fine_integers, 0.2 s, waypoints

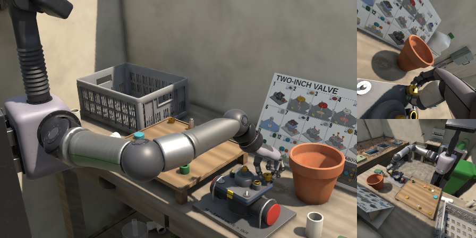R 532 -407 125, 0 1 -100, 90 -44 0, 18, tips 12 24 104, 20 55 105, 5 55 105, -9 36 46. Base. Camera -179 -1133 768, 47 78 -42, 85 -53 -4
53248,-40694,12508,-26587,-16601,-47,1847,1155,2397,10387,2005,5522,10505,462,5487,10477,-903,3648,4634,0,0,0

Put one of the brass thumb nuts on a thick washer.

53265,-40642,12412,-29113,-11604,-69,317,1447,4189,9887,1887,4528,10207,460,4593,10179,-901,3651,4626,-1,17,5
